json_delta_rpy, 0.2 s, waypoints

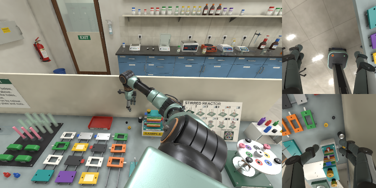R 460 -572 240, -5 -4 -100, 29 -96 2, 50, tips 0 -34 146, 12 33 147, -12 33 147. L 603 217 202, 0 0 -100, 0 -100 0, 126, tips 0 75 145, 12 -74 147, -12 -74 147. Base. Head -60 37. Camera 98 -77 803, 40 -70 -60, -87 -50 0

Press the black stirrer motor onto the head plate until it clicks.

{"right": {"position": {"x": -0.8, "y": -28.3, "z": -20.3}, "rotation": {"roll": -0.3, "pitch": 2.3, "yaw": 39.6}, "thumb": {"thumb_x": 0.0, "thumb_y": -0.2, "thumb_z": 0.0}, "index": {"index_x": 0.0, "index_y": 0.0, "index_z": 0.2}, "middle": {"middle_x": 0.0, "middle_y": 0.1, "middle_z": -0.1}}, "left": {"position": {"x": -0.1, "y": 0.7, "z": 0.3}, "rotation": {"roll": 0.1, "pitch": 0.3, "yaw": 0.0}}, "base": {"forward": 0.0, "left": 0.0, "turn_left": 0.1}}
